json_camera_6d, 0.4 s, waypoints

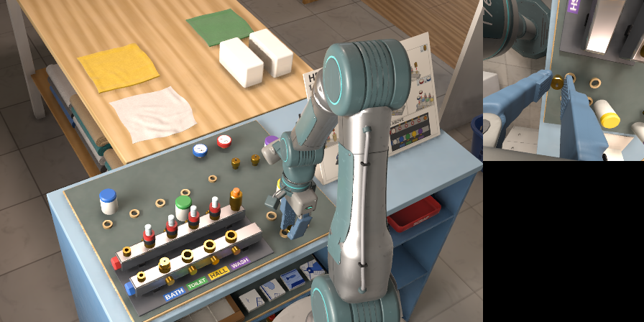R 111 149 1428, -5 71 70, -43 -65 63, 20. Base. Camera 1172, 5 -71 -70
{"arm": {"position": [0.111, 0.149, 1.428], "rotation": [-0.901, 0.270, -0.339, -0.431, -0.650, 0.626], "gripper": 0.020}, "base": [0.000, 0.000, 0.000]}

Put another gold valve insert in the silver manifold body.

{"arm": {"position": [0.030, 0.138, 1.374], "rotation": [-0.901, 0.270, -0.340, -0.431, -0.648, 0.628], "gripper": 0.015}, "base": [0.000, 0.000, 0.000]}
